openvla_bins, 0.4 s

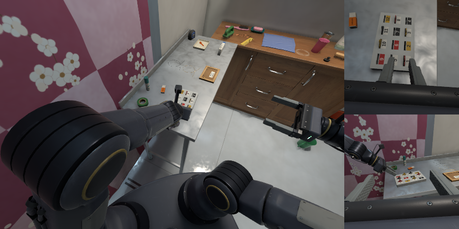R 336 -16 471, -82 -42 39, 57 -66 49, 110. L 45 -27 670, 26 -11 96, 93 30 -22, 28. Camera 616, 0 -59 -81

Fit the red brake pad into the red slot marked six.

128 128 128 128 128 128 255 129 129 131 128 128 128 65
